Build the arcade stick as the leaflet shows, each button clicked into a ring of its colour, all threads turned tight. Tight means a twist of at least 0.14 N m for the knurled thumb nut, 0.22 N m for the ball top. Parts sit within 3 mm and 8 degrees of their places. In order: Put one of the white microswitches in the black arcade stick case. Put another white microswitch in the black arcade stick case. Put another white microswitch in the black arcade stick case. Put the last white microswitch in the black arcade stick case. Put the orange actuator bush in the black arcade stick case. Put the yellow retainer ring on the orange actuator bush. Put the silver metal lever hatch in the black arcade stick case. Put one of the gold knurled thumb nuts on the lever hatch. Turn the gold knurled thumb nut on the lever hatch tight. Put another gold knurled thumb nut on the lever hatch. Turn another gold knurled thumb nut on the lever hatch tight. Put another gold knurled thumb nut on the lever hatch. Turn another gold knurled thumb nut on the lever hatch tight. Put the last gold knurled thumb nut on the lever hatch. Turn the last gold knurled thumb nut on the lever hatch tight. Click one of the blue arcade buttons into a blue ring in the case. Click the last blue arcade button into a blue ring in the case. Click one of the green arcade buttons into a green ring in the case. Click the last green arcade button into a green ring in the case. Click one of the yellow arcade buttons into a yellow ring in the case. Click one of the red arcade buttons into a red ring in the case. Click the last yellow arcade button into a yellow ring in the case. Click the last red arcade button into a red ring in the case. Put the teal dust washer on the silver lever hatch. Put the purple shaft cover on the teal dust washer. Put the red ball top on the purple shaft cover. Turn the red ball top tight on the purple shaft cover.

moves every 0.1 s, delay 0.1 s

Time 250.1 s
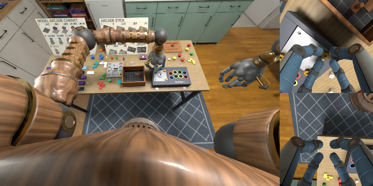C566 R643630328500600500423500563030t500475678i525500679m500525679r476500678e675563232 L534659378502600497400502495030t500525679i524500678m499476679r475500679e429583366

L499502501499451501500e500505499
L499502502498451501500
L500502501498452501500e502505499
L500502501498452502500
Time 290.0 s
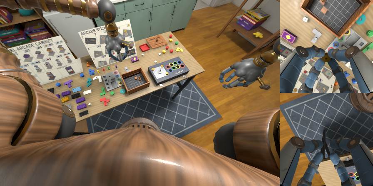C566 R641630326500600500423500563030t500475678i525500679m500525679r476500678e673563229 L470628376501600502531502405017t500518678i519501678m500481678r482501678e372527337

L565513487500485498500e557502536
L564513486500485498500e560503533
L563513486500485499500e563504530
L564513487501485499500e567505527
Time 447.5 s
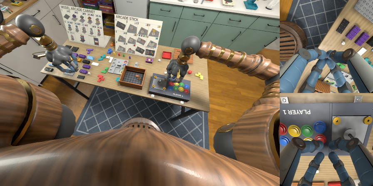C566 R558646348500600500450500586040t500470679i529499678m500529678r471500678e653583310 L388632355500600500411500545005t500512678i513500677m500488678r489500678e335565267

R437504516500499501500e447502556
R435504516e441501553
R434503515e438501549
R434503516e433499545
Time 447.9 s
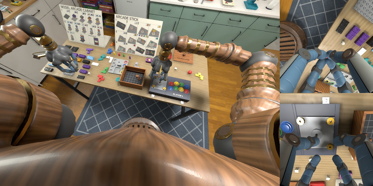C566 R534647353500600499449501586052t500464679i536499679m500536679r465500679e636584327 L388632355500600500411500545005t500512678i513500677m500488678r489500678e336565267

R434504516e432499539
R434503517501499501500e432499533
R434503517e430498528
R434504516e430497523
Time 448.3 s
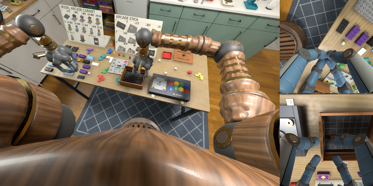C566 R505648360501600499448501586052t500464679i536499679m500536679r465500679e609585343 L388632355500600500411500545005t500512678i513500677m500488678r489500678e336565267

R434504516e427494519
R435503517501499501500e427493514
R438503517e432495508
R444506515e437497503
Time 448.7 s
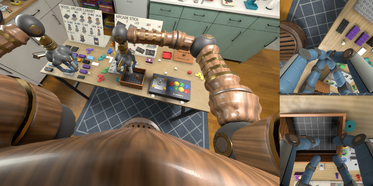C566 R472648367501600499448502585052t500464679i536499679m500536679r465500679e573583351 L388632354500600500411500545005t500512678i513500677m500488678r489500678e336565267

R456517512e448502499
R470528509e460507497
R486531506
R498526504
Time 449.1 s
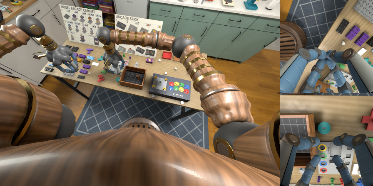C566 R455655371501600499447501585052t500464679i536499679m500536679r465500679e559584351 L388632354500600500411500545005t500512678i513500677m500488678r489500678e336565267

R503516503
hold
hold
hold
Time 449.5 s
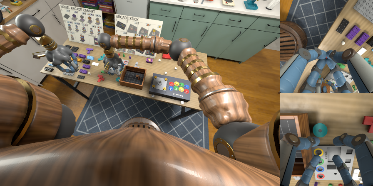C566 R454661371500600500447500585052t500464679i536499679m500536679r465500679e558588350 L388632354500600500411500545005t500512678i513500677m500488678r489500678e336565267

R506502500
R511502499
R514501498
R514501498
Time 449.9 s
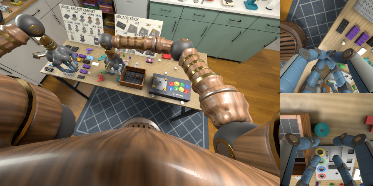C566 R456661371500600500447500585052t500464679i536499679m500536679r467502678e561588350 L388632354500600500411500545005t500512678i513500677m500488678r489500678e336565267

R514503498r496497501
R515504498r495496502
R516504498r494494502e505497501
R516503497t500497501r493493503
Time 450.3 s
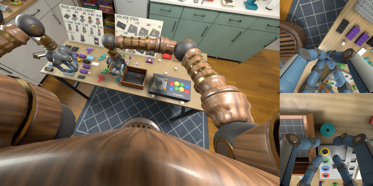C566 R461661370500600501447499585050t500466678i536499679m500536679r469504677e565589350 L388632354500600500411500545005t500512678i513500677m500488678r489500678e336565267

R516504497r492493503
R515504498t500497501r491493503
R511504499r491493503
Rr490493503
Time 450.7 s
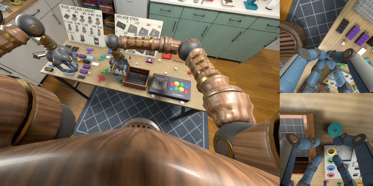C566 R466661369500600501447499585051t500465679i536499679m500536679r468502678e571588350 L388632355500600500411500545005t500512678i513500677m500488678r489500678e336565267

hold
Rt500498500r490493502
Rt500500499r490494502
R503503500t500501499
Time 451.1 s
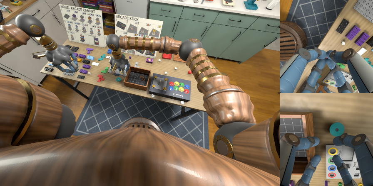C566 R466661369500600501447500585054t500463679i536499679m500536679r465499679e571588350 L388632355500600500411500545005t500512678i513500677m500488678r489500678e336565267

R499499498
R494495495499500501500t500501500
R487500490499499501500r496498501
R481508487500498500500r504504499
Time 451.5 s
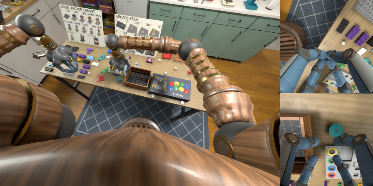C566 R464659367500600500447500585052t500464678i536499679m500536679r457495680e568588350 L388632355500600500411500545005t500512678i513500677m500488678r489500678e336565267

R481512488r507505498
R487509491499499500500
R494505495r504502499
hold
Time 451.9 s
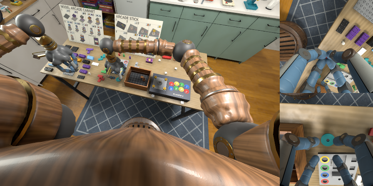C566 R457663362500600499445501583052t500464678i536499679m500536679r463499679e562590350 L388632354500600500411500545005t500512678i513500677m500488678r489500678e336565267

hold
hold
R501510501e491498500
R500519500501500500500
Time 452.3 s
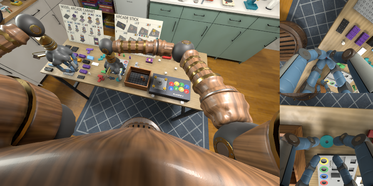C566 R457664362500600499445501584052t500464678i536499679m500536679r464500679e562590350 L388632355500600500411500545005t500512678i513500677m500488678r489500678e336565267

R500521500
R500519500
R501518500
R501516500
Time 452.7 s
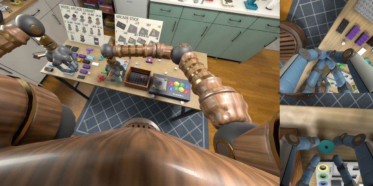C566 R456672362500600500445500583052t500464679i536499679m500536679r464500679e561593349 L388632355500600500411500545005t500512678i513500677m500488678r489500678e336565267

R501510501
hold
hold
R502501501t500502500i497501500m500498500r502500500
Rt500508500i495501500m500492500r508500500
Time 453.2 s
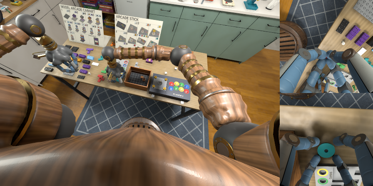C566 R456675362500600500445500583052t500464679i536499679m500536679r464500679e561596348 L388632355500600500411500545005t500512678i513500677m500488678r489500678e336565267

Rt500509500m500491500r510500500
Rt500504500i495500500m500495500r505500500
Rt500499500i495500500m499500500r504500500
Rt500502499i497500499m500496498r503500499
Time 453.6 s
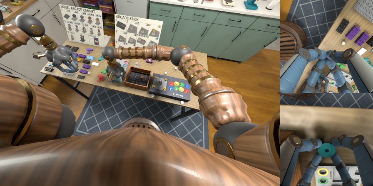C566 R457675362500600500445500583041t500470679i532500679m500531680r471500679e561596348 L388632355500600500411500545005t500512678i513500677m500488678r489500678e336565267

Rt500506498i494500497m500491497r508500497
Ri493500496m500491496r508500496
Rt500506498r508500496
hold
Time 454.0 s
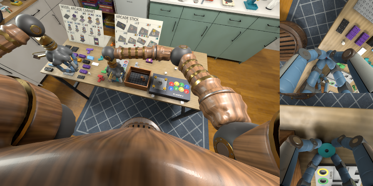C566 R457675362500600500445500583039t500471679i530500679m501529679r472500679e561596348 L388632355500600500411500545005t500512678i513500677m500488678r489500678e336565267

Rm499493497
hold
hold
R501491501
R501478501e494485504
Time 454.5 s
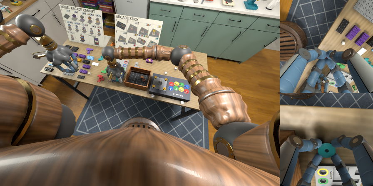C566 R457674362500600500445500583039t500471679i530500678m501529679r472500679e561596348 L388632355500600500411500545005t500512678i513500677m500488678r489500678e336565267

R501466501e494478506
R503459500e496477506
R513460498e506480505
R527466496500499500500e519484504
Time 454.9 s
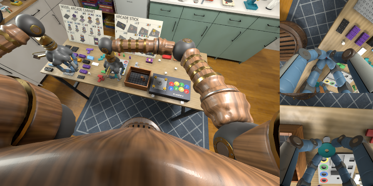C566 R459656361500600500445500583039t500471679i530500678m501529679r472500679e565587351 L388632354500600500411500545005t500512678i513500677m500488678r489500678e336565267

R544480494500498500500e534489502
R557494492499498500500e546497498
R563501491499498500500e553503493
R565501490499498499500e553502490
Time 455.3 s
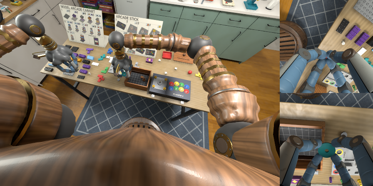C566 R480650358499600501442498582039t500471679i530500678m501529679r472500679e587585349 L388632354500600500411500545005t500512678i513500677m500488678r489500678e336565267

R565502489498498499500e552500487
R565502489498498499500t500506497i494502497r506499497e551498484
R565502490499498499500e552498480
R565502490499498499500e552498476
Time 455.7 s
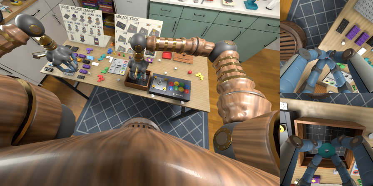C566 R508650353499600501440498580038t500472679i530501678m500530679r472500678e614586341 L388632355500600500411500545005t500512678i513500677m500488678r489500678e336565267

R564502490499498499500e550497473
R562502490499498499500e547495471
R555502491499498499500e540495472
R546502493e532493476
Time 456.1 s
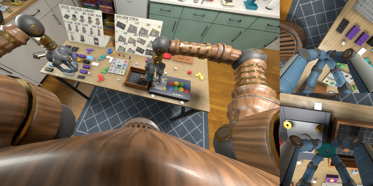C566 R530649349499600501438498578039t500472678i530501678m500530679r472500678e632585330 L388632355500600500411500545005t500512678i513500677m500488678r489500678e336565267

R535502495498499499500
R525502497i495500498m499492497r507499497
R514502499
hold
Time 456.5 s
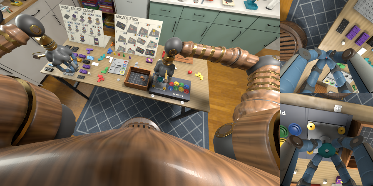C566 R544649346499600500437500577039t500472678i530501678m500530679r472500678e646584318 L388632355500600500411500545005t500512678i513500677m500488678r489500678e335565267

hold
hold
R503506501
R504510501
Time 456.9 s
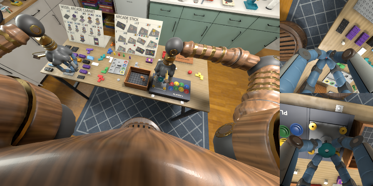C566 R544650346500600500437500577039t500472678i530501678m500530679r472500678e646584318 L388632355500600500411500545005t500512678i513500677m500488678r489500678e336565267

R503514501
R502516501
R501518501
R501519501
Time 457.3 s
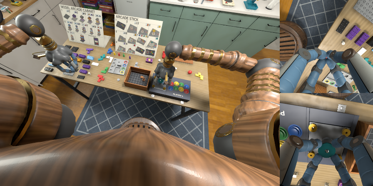C566 R545655346500600499437500577038t500472678i530501678m500530679r472500678e646587317 L388632355500600500411500545005t500512678i513500677m500488678r489500678e335565267

R501517501501500500500
R501513501m501492497r505500498
R501508500
Rt500504499i496500499m501494498r504500499
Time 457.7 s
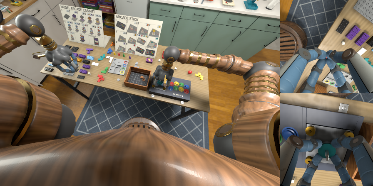C566 R545661346500600500437500577037t500472678i530501678m500529679r473499678e646591316 L388632355500600500411500545005t500512678i513500677m500488678r489500678e335565267

Rt500501500i499500500m500498500r501500500
R501502501t500499500i501500500m499501500r499500500
Ri501500500m499501500r499500500
Rt500498499i502500499m499502499r498500499
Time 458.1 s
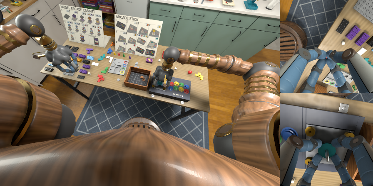C566 R545662346500600500437500577040t500471679i531500678m500530679r472499678e646591316 L388632355500600500411500545005t500512678i513500677m500488678r489500678e335565267

Rt500497500i503500500m500503500r497500500
Rt500497500i504500500m500503500r497500500
Rt500497500i502500500m500503500r496500500
Rt500497500i501500500r497500500
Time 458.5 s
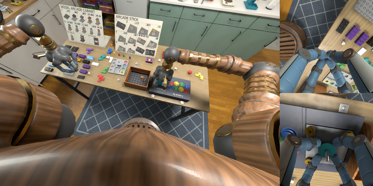C566 R545662346500600500437500577047t500467678i534500678m499534679r468499678e646591316 L388632355500600500411500545005t500512678i513500677m500488678r489500678e335565267

Ri500500501r497500501
Rm501501500
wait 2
R501490501
R501477502e496481511
R498465505
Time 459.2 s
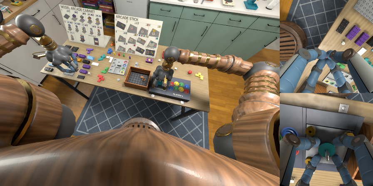C566 R545660346500600500437500577049t500466678i534500679m500534679r466499679e646590316 L388632355500600500411500545005t500512678i513500677m500488678r489500678e335565267

R493461510t500502500i497500500m500498500r503501500
R481475525t500507500i491500500m500492500r509501500
R469494540i495500500m500495500r505500500
R460507549t500503499i494500497m500494498r506500497e450496541
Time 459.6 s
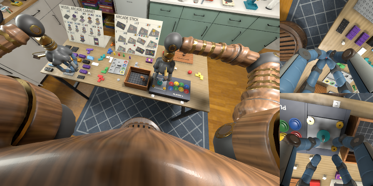C566 R541645352500600501437500577045t500468678i532500679m500532679r468500679e642582323 L388632355500600500411500545005t500512678i513500677m500488678r489500678e335565267

R458511552t500501501i497500500m500498500r503500500e447496539
R458512552t500504500i496500500m500496500r504500500e446497535
R459512552t500503501m500497501e445498531
R459512552501500501500t500502500i500499500m500499500r501500500e442499528
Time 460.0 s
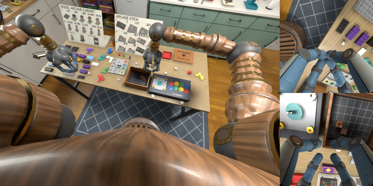C566 R523648373501600499437501577035t500472679i526500679m500527679r474500679e622581337 L388632355500600500411500545005t500512678i513500677m500488678r489500678e336565267

R459513552t500503499i495500498m500495498r505500498e440499525
R458513552t500502500i499500500m500498500r501500500e437499522
R459513552t500502499i497500499m500497499r503500499e436499518
R460512550t500504498i494500497m500494497r506500497e435498514
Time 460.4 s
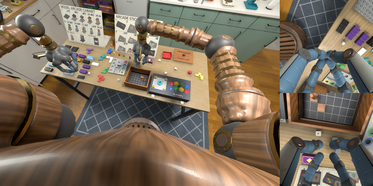C566 R504653395500600498437502577027t500476678i522500678m500523678r478500678e598581347 L388632354500600500411500545005t500512678i513500677m500488678r489500678e336565267

R463512548t500501500i500499500m500499500r501500500e433495511
R466511544t500502499i497500499m500497499r503500499
R470510539t500502499i497500499m500497499r503500499
R476508531t500498501i503500502m500502502r497500502
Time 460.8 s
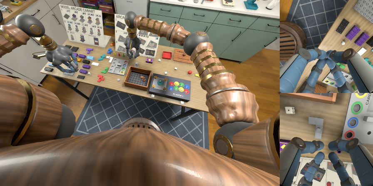C566 R488657415500600498437502577023t500478678i520500677m500521677r480500677e571580352 L388632354500600500411500545005t500512678i513500677m500488678r489500678e336565267

R483506523
R492504514502499500500m500504502
R499503506t500499501
hold
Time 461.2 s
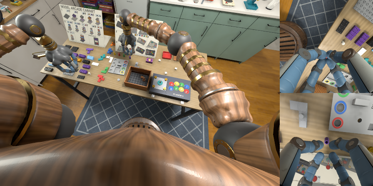C566 R479659425500600499436501577026t500477679i523500679m500522679r478500679e553580351 L388632354500600500411500545005t500512678i513500677m500488678r489500678e336565267

hold
R501512500
R501522500
R501525500
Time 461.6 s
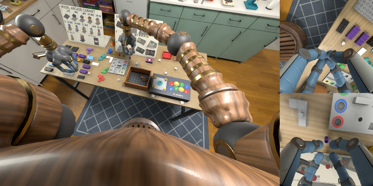C566 R479662425500600499436500577027t500476679i523500679m500523679r477500679e552582351 L388632354500600500411500545005t500512678i513500677m500488678r489500678e336565267

R501522500501501500500
R501520499e491504498
R501518499
R501511501
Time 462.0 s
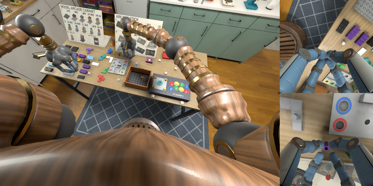C566 R479671425500600500437500577027t500476679i523500679m500523679r477500679e551585350 L388632354500600500411500545005t500512678i513500677m500488678r489500678e336565267

hold
hold
Rt500503500i497500500m500498500r503500500
Rt500505500i495500500m500492500r505500500
Rt500505500i495500500m500490500r505500500
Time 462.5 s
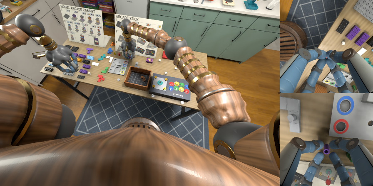C566 R479672425500600500437500577026t500477679i523500679m500523679r478500679e551586350 L388632354500600500411500545005t500512678i513500677m500488678r489500678e336565267

Rt500505500i495500500m500495500r506500500
Rt500505500i495500500m500496500r506500500
Rt500502499i498500499m500498499r503500499
Rt500504497i494500496m500492496r506500496
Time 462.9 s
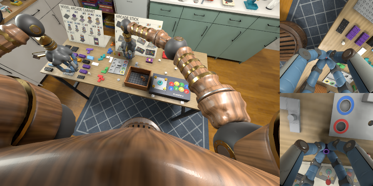C566 R479672425500600500437500577013t500483680i517500680m500516679r484500680e551586350 L388632354500600500411500545005t500512678i513500677m500488678r489500678e336565267

Rt500503497r505500496
Ri495500497r504500497
Rm500494497
hold
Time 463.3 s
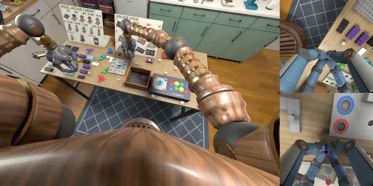C566 R479672425500600500437500577011t500483678i516500678m500514678r485500678e551586350 L388632354500600500411500545005t500512678i513500677m500488678r489500678e336565267

Ri496500498
hold
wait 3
R501501499
hold
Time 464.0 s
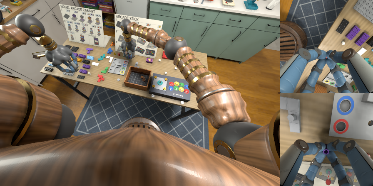C566 R479672425500600500437500577011t500483678i516500678m500514678r485500678e551586350 L388632354500600500411500545005t500512678i513500677m500488678r489500678e336565267

hold
R501502501
hold
R501496500
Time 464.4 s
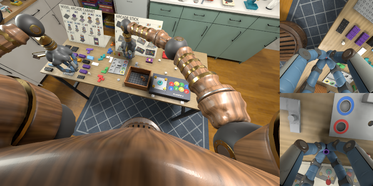C566 R479672425500600500437500577011t500483678i516500678m500514678r485500678e551586350 L388632354500600500411500545005t500512678i513500677m500488678r489500678e336565267

R502485499m501494497r503501499
R506477496
R511475490
R516478483
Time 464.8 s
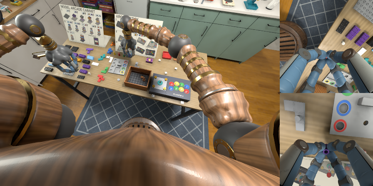C566 R481665423500600501437500577011t500483678i516500678m500514678r485500678e555583351 L388632354500600500411500545005t500512678i513500677m500488678r489500678e336565267

R522485476e537493502
R529490468e544497500
R535491461e550498497
R538492456e553499493
